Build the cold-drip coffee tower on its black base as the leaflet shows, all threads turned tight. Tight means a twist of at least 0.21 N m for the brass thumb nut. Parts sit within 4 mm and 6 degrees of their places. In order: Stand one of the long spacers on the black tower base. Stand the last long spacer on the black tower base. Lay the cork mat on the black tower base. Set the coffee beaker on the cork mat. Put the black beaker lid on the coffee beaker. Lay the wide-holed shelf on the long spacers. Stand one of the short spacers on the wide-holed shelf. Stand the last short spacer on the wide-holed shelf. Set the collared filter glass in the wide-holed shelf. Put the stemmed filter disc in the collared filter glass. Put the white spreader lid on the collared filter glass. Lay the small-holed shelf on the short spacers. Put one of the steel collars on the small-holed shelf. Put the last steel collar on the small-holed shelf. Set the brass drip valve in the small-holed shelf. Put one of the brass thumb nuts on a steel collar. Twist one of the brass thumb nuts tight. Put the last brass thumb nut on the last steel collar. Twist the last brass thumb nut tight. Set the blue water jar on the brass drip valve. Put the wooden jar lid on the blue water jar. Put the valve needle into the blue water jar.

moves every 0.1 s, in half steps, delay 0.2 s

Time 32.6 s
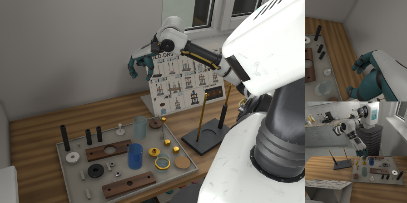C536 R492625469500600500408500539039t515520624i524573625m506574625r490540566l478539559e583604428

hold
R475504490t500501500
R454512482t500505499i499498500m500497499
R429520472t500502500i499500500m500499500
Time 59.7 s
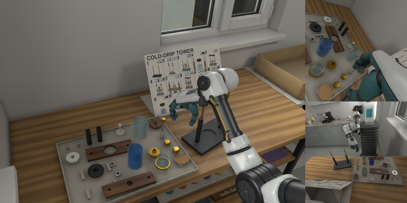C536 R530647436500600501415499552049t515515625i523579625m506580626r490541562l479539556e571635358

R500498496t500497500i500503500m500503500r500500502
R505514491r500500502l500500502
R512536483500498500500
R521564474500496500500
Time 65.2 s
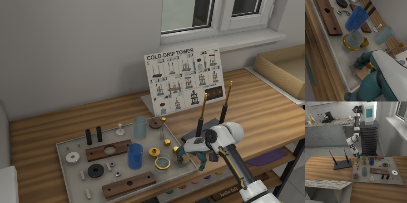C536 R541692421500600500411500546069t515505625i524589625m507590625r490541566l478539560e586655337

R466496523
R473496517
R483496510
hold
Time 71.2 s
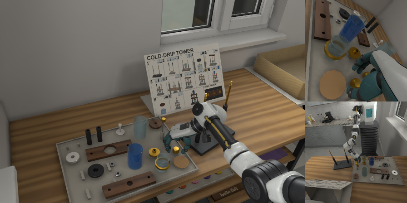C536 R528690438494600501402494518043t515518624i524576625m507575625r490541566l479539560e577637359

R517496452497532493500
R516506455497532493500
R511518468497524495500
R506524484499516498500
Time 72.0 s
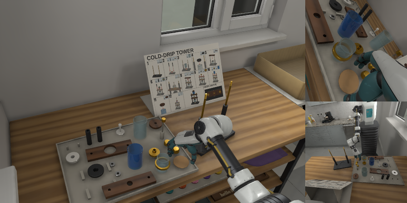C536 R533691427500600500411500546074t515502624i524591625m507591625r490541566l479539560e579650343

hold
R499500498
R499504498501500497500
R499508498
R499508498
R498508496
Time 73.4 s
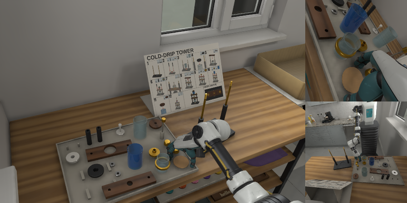C536 R533695428501600500411501546074t515502624i524591625m507591625r490541566l479539560e578650343

R499498498501500502500t500507500i500494500m500494500
Rt500502500i500499500m500499500
Rt500507500i500497500m500497500r500500499l500500499
Ri500495500m500495500r500499500l500499500
Ri500495500m500495500l500499500
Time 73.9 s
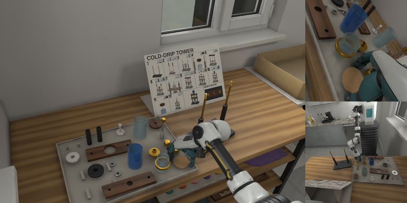C536 R533696428500600500411500546068t515506624i524589625m507589625r490541566l479539560e579650343

Rt500504500i500495500m500495500r500500501
Rt500499500i500495500m500495500l500501500
Rt500504500i500499500m500499500
Rt501508500i500498500m500498500r500500497l500501498
Rt501510500i500499500l501500497
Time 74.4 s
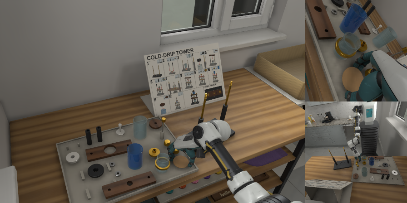C536 R533696428500600501411500546059t515509624i524583625m506583625r490540566l479539560e579650343

Ri500497500m500496499r500500497l501500497
Ri500496500r500500497l501500498
Rt500507499r500500497l500500498
Rr500500497l500500498
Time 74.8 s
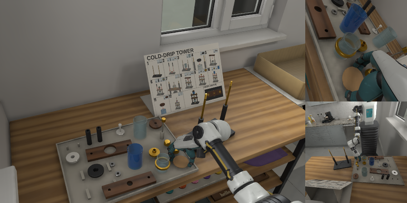C536 R533696428500600501411500546057t515511625i524583625m507583625r490540563l479539556e579650343

hold
Rr500501498l500501498
R501494497
R501490497
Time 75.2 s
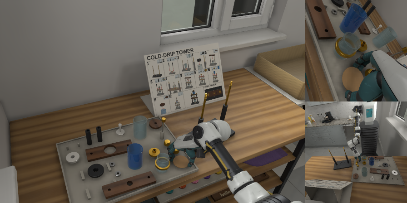C536 R533696428500600501411500546057t515511624i524583625m507583625r490540560l479540554e579650343

R499486498r500501499l500501499
R498482496
R498482496
hold
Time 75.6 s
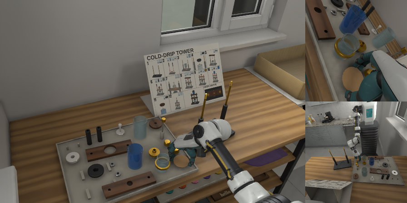C536 R533694428500600501411500546057t515511624i524583625m507583625r490541558l478541553e579650343

R499494498
hold
hold
R499480498
R499460498
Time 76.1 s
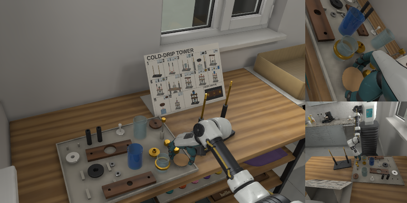C536 R533693428500600501411500546057t515511624i524583625m507583625r490542558l478541552e579650343

R497434504
R496418506500502500500
R493402514498506501500
R493396517497506499500
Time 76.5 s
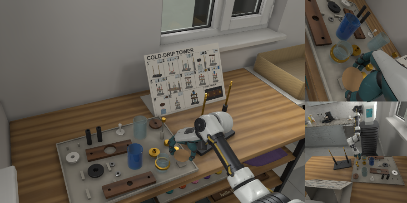C536 R533685428500600501411499546057t515511624i524583625m507583625r490542558l478541552e578650344

R491390522499506498500
R491388522500506500500
R491390522500506500500
R491390522500506500500
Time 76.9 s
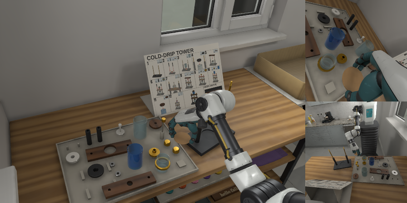C536 R532667432500600500413500549057t515511624i524583625m507583625r490542558l478541552e575644350

R491390522500506500500
R491392522500508500500
R490396520
R491404518500506500500
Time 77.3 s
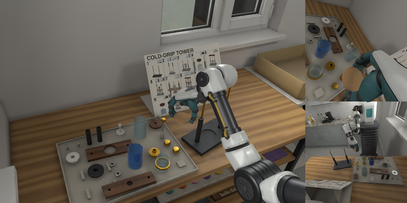C536 R530647436500600500415500553057t515511624i524583625m507583625r490542558l478541552e571635359

R493420514
R494440512500504500500
R495464504
hold
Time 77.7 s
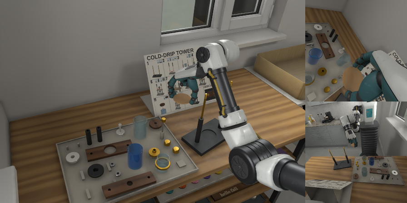C536 R528627441500600500417500556057t515511624i524583625m507583625r490542558l478541552e567624366

hold
hold
hold
B501500499
B506500491
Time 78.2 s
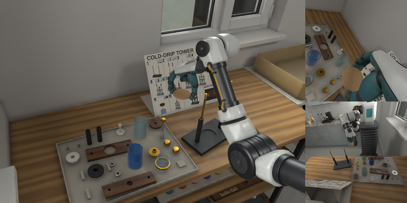C536 R528624442500600500418500557057t515511624i524583625m507583625r490542558l478541552e566620367

B515500475
B525500459
B533500447
R498502505 B538500440
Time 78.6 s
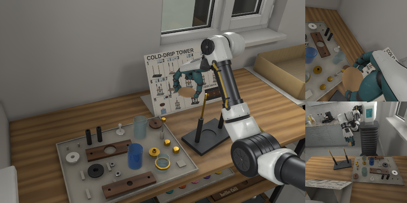C536 R534624446500600500421500561057t515511624i524583625m507583625r490542558l478541552e567620369

B538499440
B534499446
B526500457
B517500472
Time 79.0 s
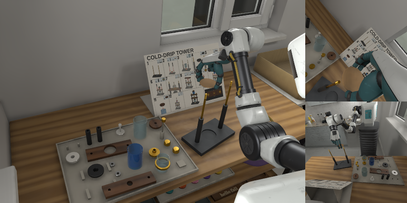C536 R554625462500600500431500572057t515511624i524583625m507583625r490542558l478541552e577620381

hold
hold
hold
hold
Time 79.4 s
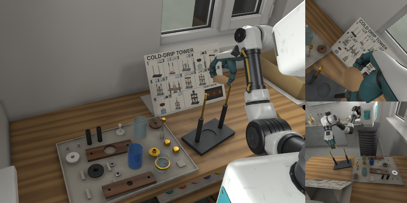C536 R567625468499600500437500578057t515511624i524583625m507583625r490542558l478541552e583621386

hold
hold
hold
hold
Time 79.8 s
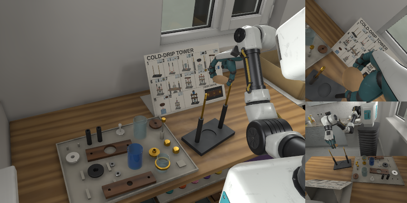C536 R567624468500600500437500578057t515511624i524583625m507583625r490542558l478541552e582620386

hold
hold
hold
R499522498
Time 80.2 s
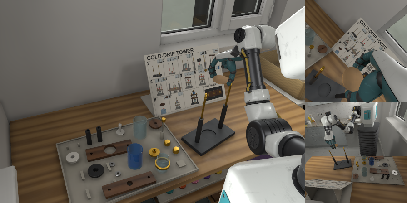C536 R567624468500600500437500578057t515511624i524583625m507583625r490542558l478541552e582621386

R498550496
R498584496
R498600496
R497614495
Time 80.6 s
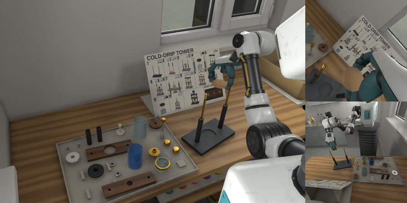C536 R567631468500600500437500578057t515511624i524583625m507583625r490542558l478541552e583623384

R497618495
R497618495
R498618496
R498618496
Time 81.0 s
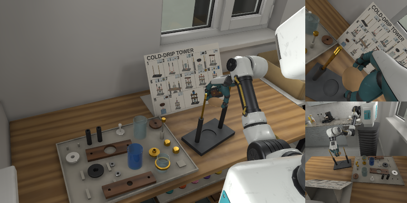C536 R567654467500600500437500578057t515511624i524583625m507583625r490542558l478541552e584633378

R498618496502502499500
R498608496
R498594496
R499570498
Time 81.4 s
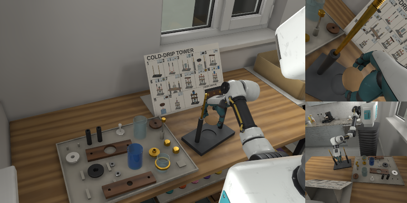C536 R567677467500600500438500578057t515511624i524583625m507583625r490542558l478541552e585639372

R499550498
R499524498
R498506496
hold
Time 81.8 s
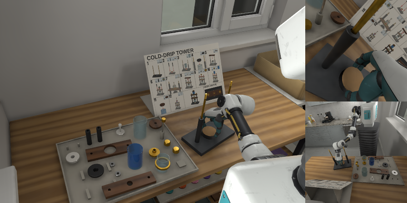C536 R567691467500600500438500578057t515511624i524583625m507583625r490542558l478541552e585641371

hold
hold
R499498498
R499502498
R500504500
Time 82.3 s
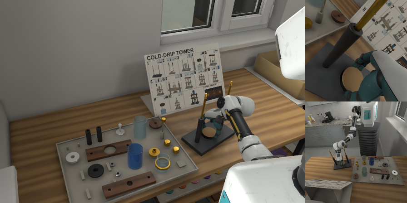C536 R567692467500600500438500578057t515511624i524583625m507583625r490542558l478541552e585641370

R499504498
R499502498
hold
hold
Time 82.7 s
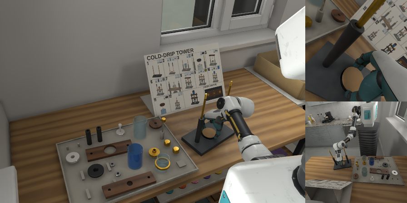C536 R567693467500600500438500578057t515511624i524583625m507583625r490542558l478541552e585641370

R497496499t500506500i499497500m500498500r500501499
Rt500502500i500499500m500499500r500501500
R499494498t500499500i500501500m500501500r500499500
R498490496t500497500i500503500m500503500r500499500
R498476496t500495500i500505500m500505500
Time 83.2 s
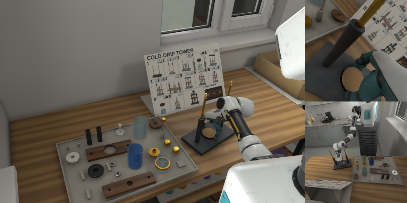C536 R567693467500600500438500578058t515510624i524583626m507583625r490542558l478541552e585641371

R499458498t500492500i500508500m500508500r500500503l500499502
R499430498t500495500i500506500m500505500r500500504l501497503
R499408498i500503500r500499503l501497503
R497388499r500500502l501498503
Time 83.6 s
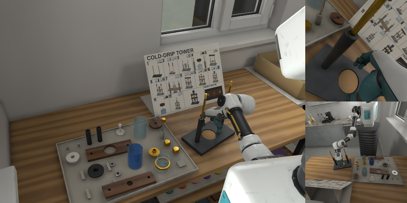C536 R567688467500600500438500578072t515503624i524590626m507590625r491541559l478541553e585641370

R497380499r499500502l500500502
R499376498l500500502
R499376498r500500502
R499376498r500500502l500500502
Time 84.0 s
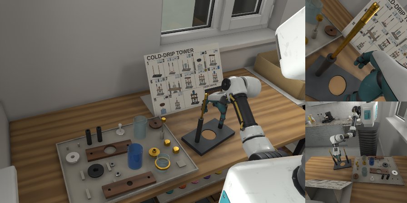C536 R567667467500600501438499578074t515502624i524591626m507591625r490541563l479538557e584639372

R499376498r500500502
R498380496l500501501
R499384498r500499501l500501501
R497402499
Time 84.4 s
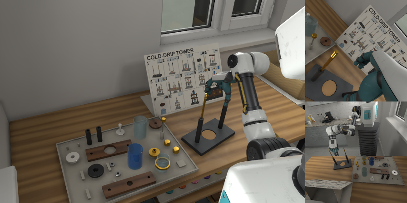C536 R567644467500600501438500578074t515502624i524591626m507591625r490541565l479538559e583632378

R499422498
R498454496
hold
hold
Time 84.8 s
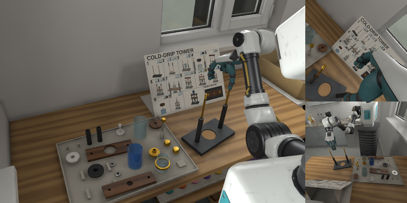C536 R567626467500600500438500578074t515502624i524591626m507591625r490540566l478539560e582623384

hold
B500500504
B501501515
B502502531
B503503547
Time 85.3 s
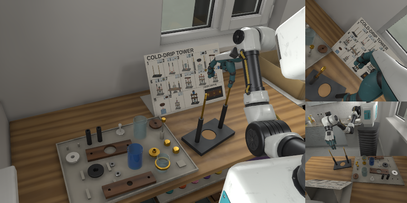C536 R567625467500600500437500578074t515502624i524591626m507591625r490540566l478539560e582622385

B504504559
B504505566
B504505569
B504504569
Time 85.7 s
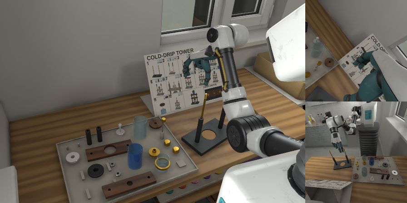C536 R539625469500600500426500568074t515502624i524591626m507591625r490540566l478539560e569622389

B504504562
B504503552
B503502538
B501501522
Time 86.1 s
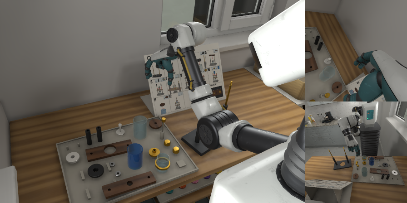C536 R505625465500600500415500552074t515502624i524591626m507591625r490540566l478539560e550622393

hold
hold
hold
hold
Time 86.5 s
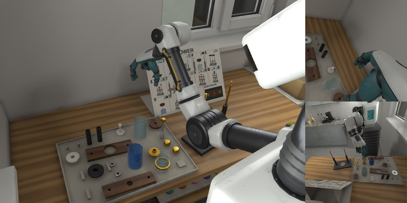C536 R496625462500600500412500547074t515502624i524591626m507591625r490540566l478539560e542622393

hold
hold
hold
hold
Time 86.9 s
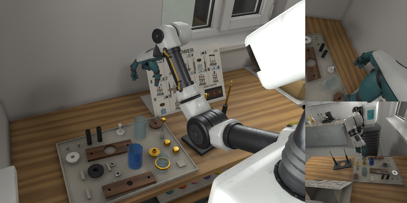C536 R496625463500600500412500547074t515502624i524591626m507591625r490540566l478539560e542622393

R497516499500502500500
R494540501500504500500
R488566503500506500500
R486580504500506500500
R485592505500506500500
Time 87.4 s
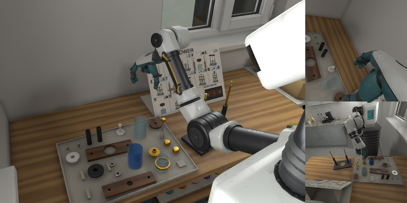C536 R495629463500600500413500548074t515502624i524591626m507591625r490540566l478539560e542623392

R486596504502508499500
R486598504502508499500
R488596503503508501500
R490588502501506502500
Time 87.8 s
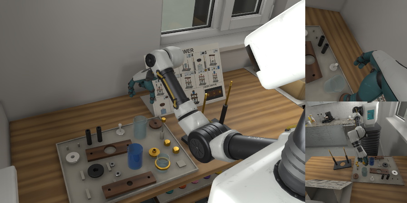C536 R493647464500600500415500552074t515502624i524591626m507591625r490540566l478539560e543629387

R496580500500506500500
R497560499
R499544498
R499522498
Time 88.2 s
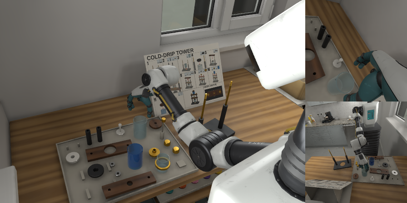C536 R491667466500600499417500556074t515502624i524591626m507591625r490540566l478539560e544634384

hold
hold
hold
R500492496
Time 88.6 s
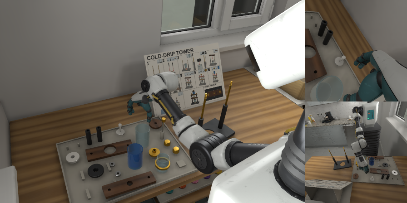C536 R491671466500600500418500557074t515502624i524591626m507591625r490540566l478539560e545635383

R502478486500502500500
R505464473500506500500
R511470448500512500500
R516488431502514499500
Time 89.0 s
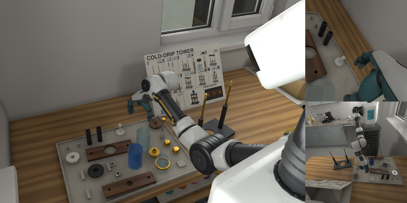C536 R491669464500600500418500557074t515502624i524591626m507591625r490540566l478539560e545636382

R513514439500512500500
R508528465500508500500
R503524488
hold
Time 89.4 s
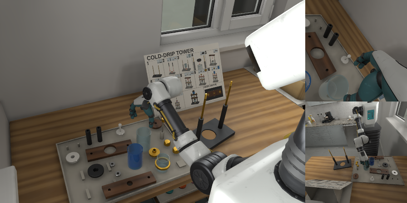C536 R493668455500600501423499563074t515502624i524591626m507591625r490540566l478539560e545644372

hold
hold
hold
R499480494
R499468489
